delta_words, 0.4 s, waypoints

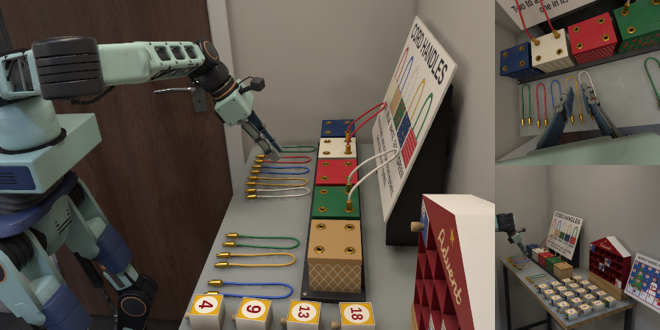R 13 468 985, 51 86 3, -12 11 -99, 21. Base. Camera 584, -5 45 89, 99 11 0

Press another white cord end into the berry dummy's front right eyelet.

R left 58 down 36 near 23 tipnear 2 ccw 3 tipleft 28 B500500500
